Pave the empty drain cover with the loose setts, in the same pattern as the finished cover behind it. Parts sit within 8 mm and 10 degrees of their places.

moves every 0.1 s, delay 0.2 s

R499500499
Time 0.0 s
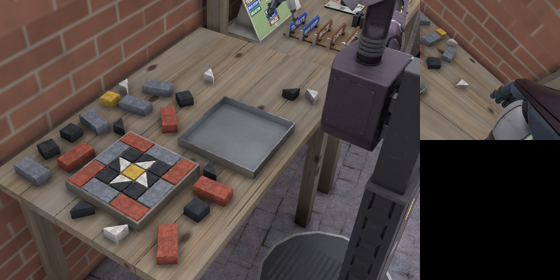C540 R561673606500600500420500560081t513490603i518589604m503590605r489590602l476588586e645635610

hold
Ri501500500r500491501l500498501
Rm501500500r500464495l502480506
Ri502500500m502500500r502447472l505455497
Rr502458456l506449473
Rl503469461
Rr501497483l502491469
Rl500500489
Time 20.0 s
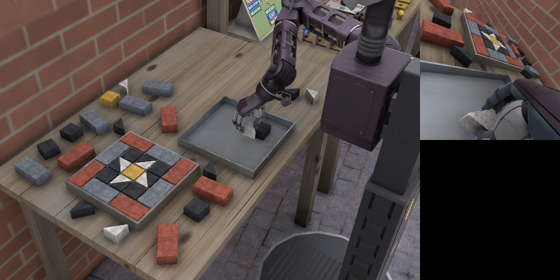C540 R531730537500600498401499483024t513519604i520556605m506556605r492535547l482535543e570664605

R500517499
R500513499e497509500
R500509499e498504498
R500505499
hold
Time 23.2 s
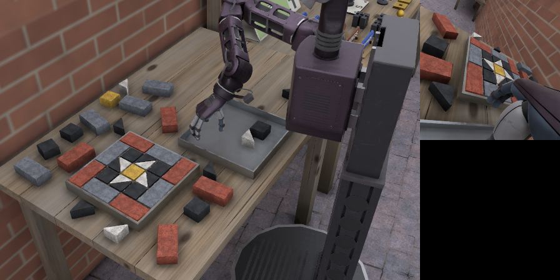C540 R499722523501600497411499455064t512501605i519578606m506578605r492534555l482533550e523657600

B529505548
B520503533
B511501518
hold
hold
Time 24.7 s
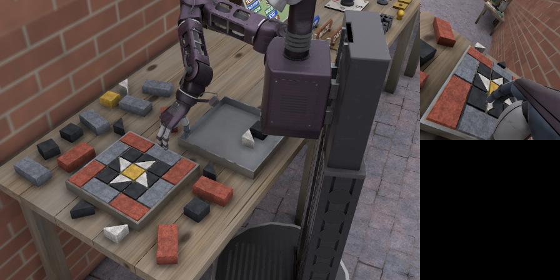C540 R476722517499600499423499436064t512501605i519578606m506578605r492534555l482533550e492656595

R465500543504494503500
R463500545504494503500
R464499545504494503500e518493517
R464499545503494504500e516505518
R464500545503493504500e513513517
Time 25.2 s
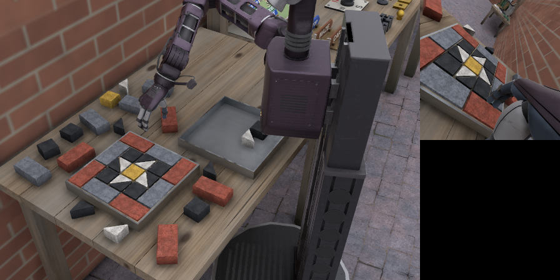C540 R459722539495600505430500429064t512501605i519578606m506578605r492534555l482533550e503650608

R464500545504493503500e509514513
R464500544504493503500
R464500544504494504500
R464500545503493504500
R464500545503493504500
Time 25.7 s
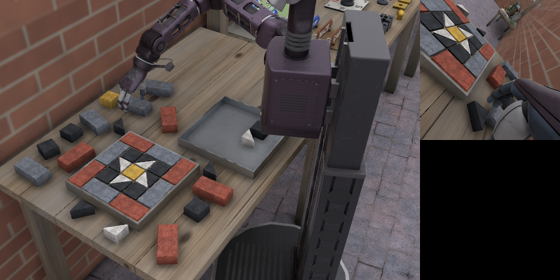C540 R441722563489599509438500422064t512501605i519578606m506578605r492534555l482533550e508655615

R465502545503493504500
R467507541503494504500
R471513535503495504500
R479520526503496504500
R487524516502496504500
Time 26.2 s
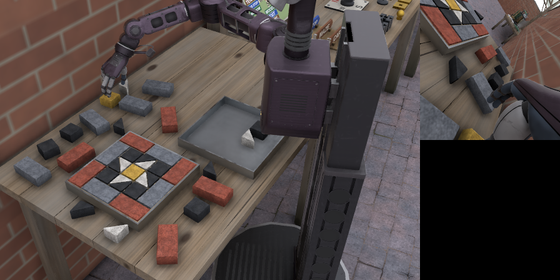C540 R423724585482598511447500415064t512501605i519578606m506578605r492534555l482533550e506667615

R494521508502497503500
R498516503
R500508500
hold
hold
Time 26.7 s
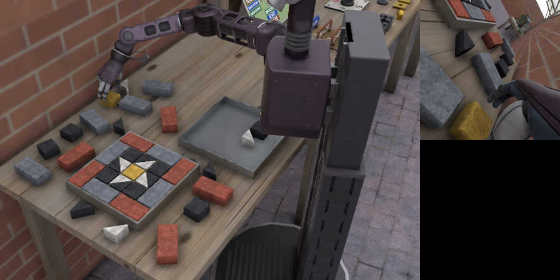C540 R418733592478597512451500413064t512501605i519578606m506578605r492534555l482533550e502676610

hold
hold
hold
R501498499
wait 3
R500507500500499500500t500505500i500496500m500495500e498502497
R499514501
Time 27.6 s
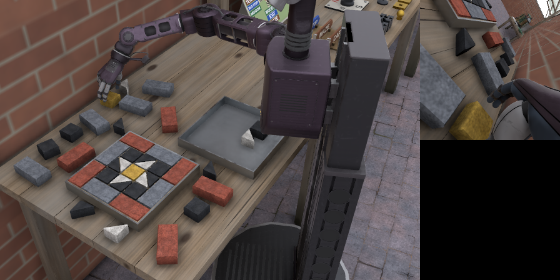C540 R418733592478597513451500413064t512501605i519578606m506578605r492534555l482533550e502676610

R499514501t500505500i500496500m500495500
R500508500t500504500i500496500m500495500
R500502499t500504500i500496500m500495500
Rt500504500i500496500m500495500
Rt500504500i501496500m499500500
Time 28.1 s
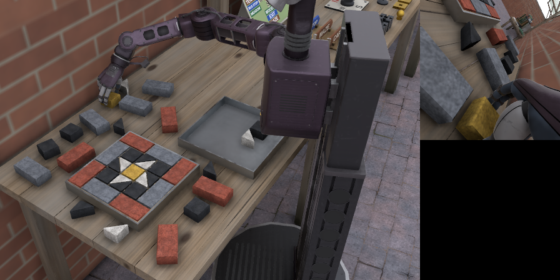C540 R417738593478597512452500412053t513506605i519573606m506571605r492534555l482533550e500679609

Rt500499500i501496500m500501500
Rt500502500i500499500m500498500
Rt500509500i499497500m500494499r500500499l501500499
Rt501515498i499495499m500492498r500500497l501500498
Rt501516498i499493499m500492498
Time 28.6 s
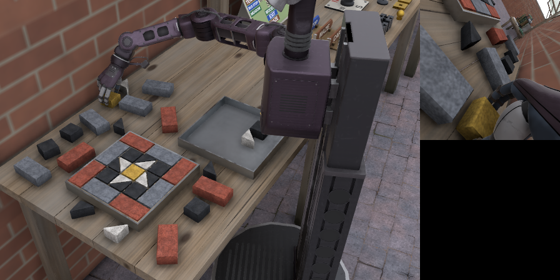C540 R417739592478597512452500412048t512509605i520569606m505569606r492534555l482533550e500679608

Rt501516498i500492499m500491498l500500498
Rr500500498l500500498
Rr500500498
R501496499r500500498l500500498
R501491499
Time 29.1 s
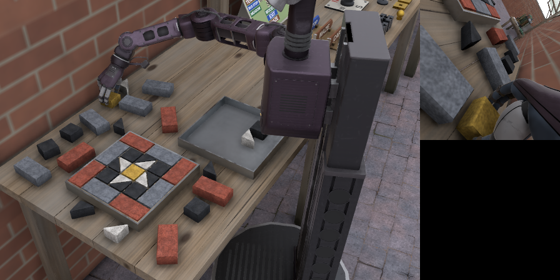C540 R417739593478597512452500412045t513511605i520568605m506568605r492534552l482533547e500679608

R501482499r500500498l500501498
R501473499
R505466499
R512465498500501500500t501516498r500501498l500501498
R519470497
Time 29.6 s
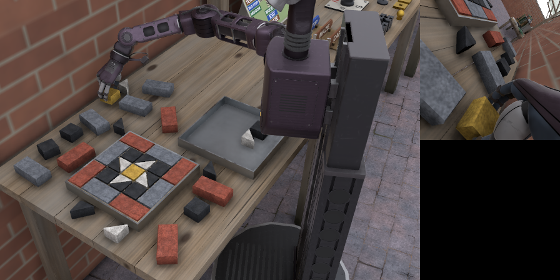C540 R417733593478597512452500412045t513510605i520568605m506568605r492534549l482534544e501676610

R524480496500501500500
R524491496500501500500e518487516
R519496497r499501500e515490512
R511498498
R505499498
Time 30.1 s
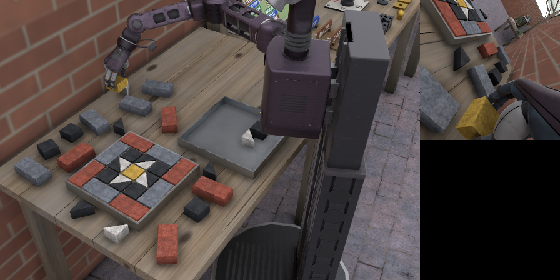C540 R427721591478597513450500413045t513510605i520568605m506568605r492535547l482535543e511666619

hold
hold
hold
B499500500
B494503500
B485507500
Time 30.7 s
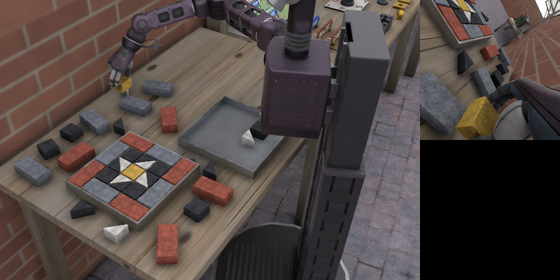C540 R429721591478597513450500413045t513510605i520568605m506568605r491535547l482535543e512666619

B474513499
B463518499
B454522499
B447525500
B442527499
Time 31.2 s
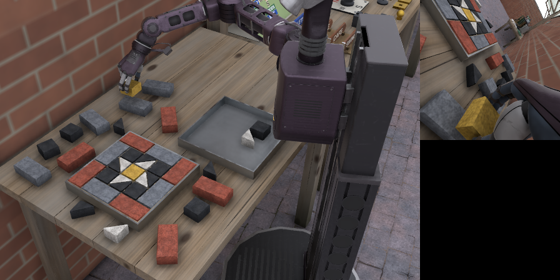C540 R440721584478597513450500413045t513510605i520568605m506568605r491535547l482535543e521666614

B440529499
B438530499
B440529499
B443527499
B449524499
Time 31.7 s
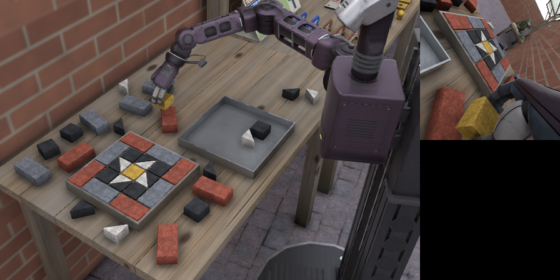C540 R468721565478597513450500414045t513510605i520568605m506568605r491535547l482535543e548666595

B457521499
B465517500
B475512500
B486506500
hold
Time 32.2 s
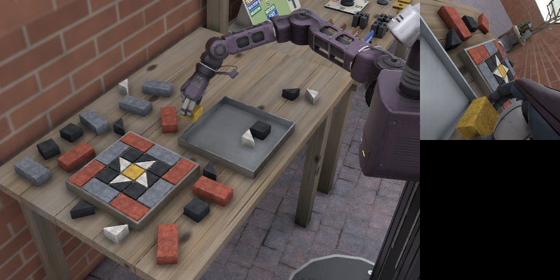C540 R491721549478597513449500414045t513510605i520568605m506568605r491535547l482535543e573666578

hold
hold
hold
hold
hold
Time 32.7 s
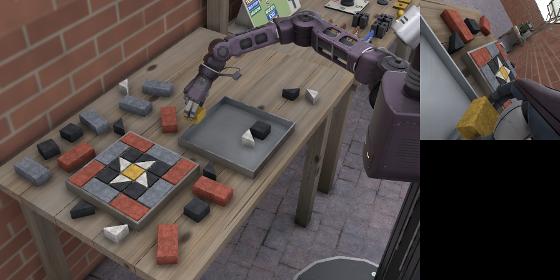C540 R491722550478597513449500414045t513510605i520568605m506568605r491535547l482535543e574666577

hold
hold
R507498498
R514498497
R523498496500501500500
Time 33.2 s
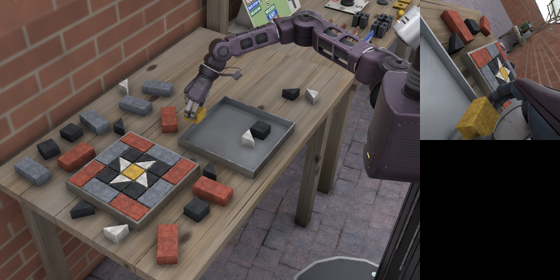C540 R491721549478597513449500414045t513510605i520568605m506568605r491535547l482535543e574666577

R530498496500502500500
R538499495500502500500
R545499494500502500500e535495518
R547501493500502500500e538495517
R544503494500502500500
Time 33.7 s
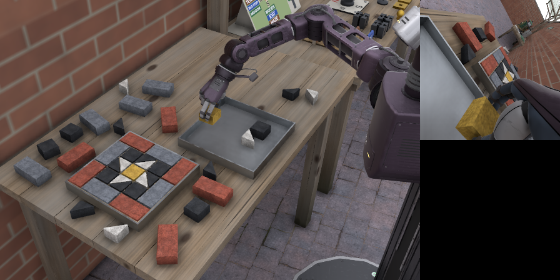C540 R508721547478597514447500415045t513510605i520568605m506568605r491535547l482535543e588664585

R537508495500502500500
R528512496
R517513497500501499500t502516498i498492500m500492499
R508511498500501499500
R503506499
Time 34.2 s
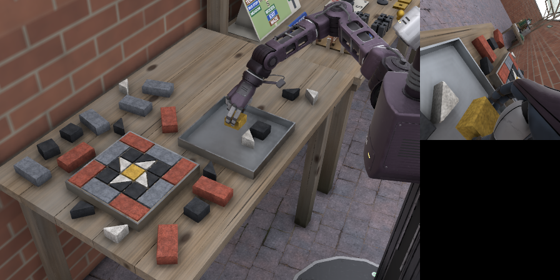C540 R523725545478596514445500417045t513510605i520568605m506568605r491535547l482535543e600665589

hold
hold
Rt499516498
hold
hold
R500499498
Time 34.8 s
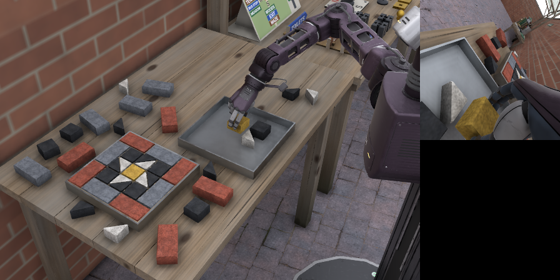C540 R525728545479597515444500417045t514510605i519568606m506568606r491535547l482535543e601666589

R499499498
hold
R500499499
hold
hold
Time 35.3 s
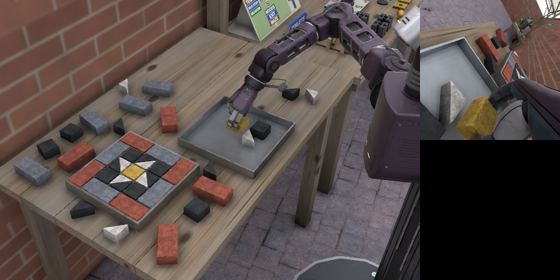C540 R524728545479597515444500417045t513510605i519568606m506568606r491535547l482535543e601666589

R501501499
R502504499499499500500
R502509499
R501514499
R500517499
R500516499
R501512499
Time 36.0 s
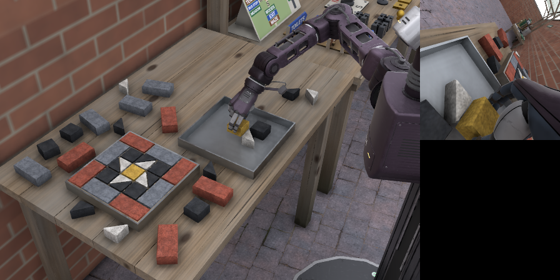C540 R525731545479597513445499417045t513510605i519568606m506568606r491535547l482535543e600667589

R501508499
R501504499
hold
Rt499516497i500492499
hold
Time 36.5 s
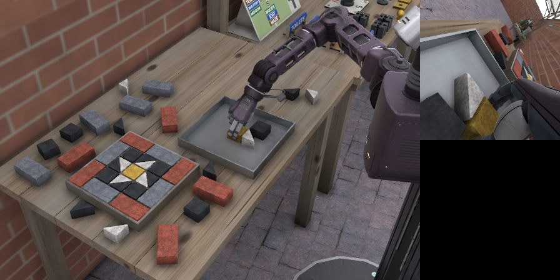C540 R525737545479597513445499417045t513510605i519568606m506568606r491535547l482535543e599669589

hold
Rt500508499i500496499m500496499
Rt501500500i499500500m499500500
R500498499t501498500i499503500m500502500
R500497499t501496500i500505500m500504500
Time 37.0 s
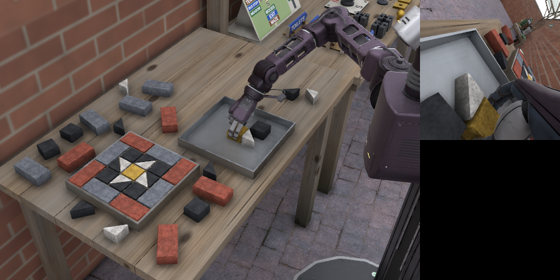C540 R525738545479597513445499417046t512510604i520568605m506568606r491535547l482535543e599669589

R500492499t500495500i500506500m500506500r500500501l500500501
R500487498t500496500i500503500m500504500r500498503l501497503
R499480495500503499500t500498500i500501500r500499505l500499503e501491500
R496476491499506498500r500499503l501498503e496488498
R490478480498511497500t500501500r500500502l500500504
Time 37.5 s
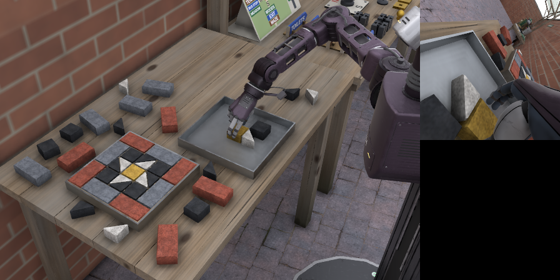C540 R525735545479597513445499417057t513504604i519574606m506574606r491535548l482534544e600669589

R485485471497515496500r500500502
R481491463496517496500
R479496460496518496500r500500502l500500501
R478498459495519496500r500500502
R479499459495519496500l501500501
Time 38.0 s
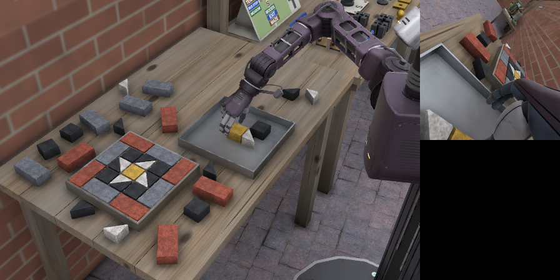C540 R519726535486598513429500429057t513504604i519574606m506574606r491534553l482533549e590663586

R479500459495519497500
R480501460495519497500r500500501
R481503463494518498500
R483506466494516498500e472505473
R487510473495514499500e478507477
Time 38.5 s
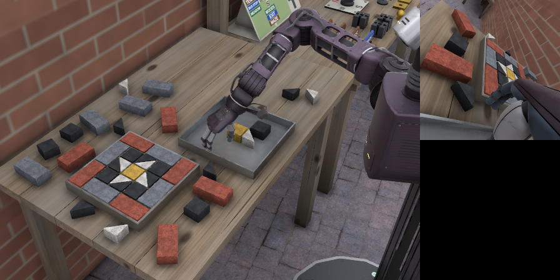C540 R508726515496600508410500455057t513505604i519574606m506574606r492534555l482533550e570664574

R491513481497511499500
R495513489498508500500
R498510495498505500500
R500506498
hold
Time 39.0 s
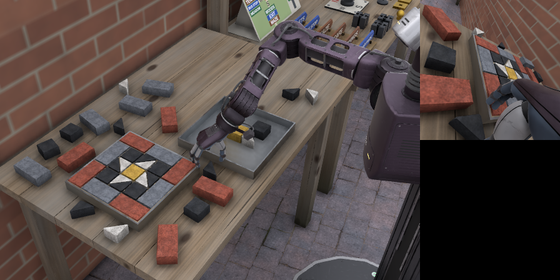C540 R501731503500600501403500476057t513505604i519574606m506574606r492534556l482533550e560669563

hold
hold
Rt500506500i501496500m500495500
hold
Rt500505500i500496500m500495500
Rt500505500i500495500m500495500
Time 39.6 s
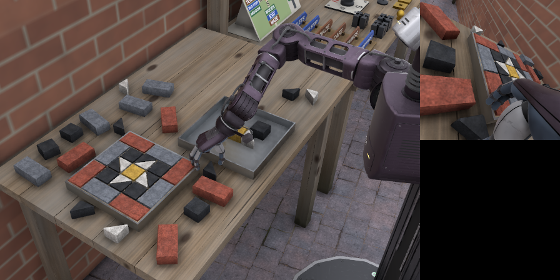C540 R501733503500600500402500478052t513507604i520572606m506572606r492534556l482533550e560670563

Ri500495500
Rt500502500i500499500m500498499
Rt500507500i500497500m500495499r500500499l500500499
Rt500502500m500498500l500499500
Rt500499500i500499500m499500500r500499500
Rm500502500r500500501
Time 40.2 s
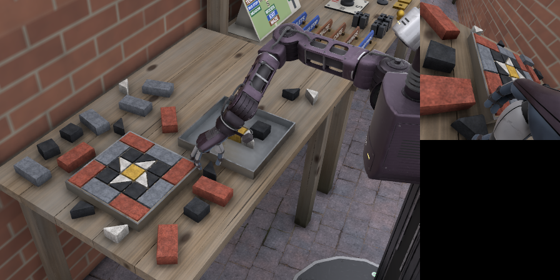C540 R501733503500600500402500478039t513514604i520566606m506565605r492534555l482533550e560670563

hold
Rl500501500
hold
R501501499
R501508499
R501515498
R501514498501500500500
R501508499
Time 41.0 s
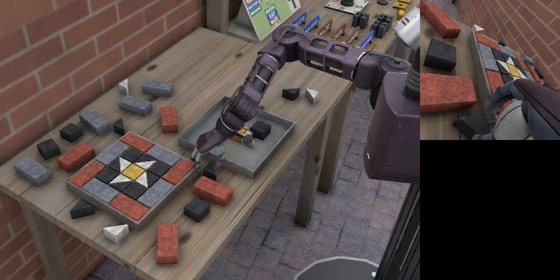C540 R501735503500600500402500478039t513513604i520565606m505565605r492534556l482533550e560671563

R501507500
Rm500501501
hold
hold
R500497499
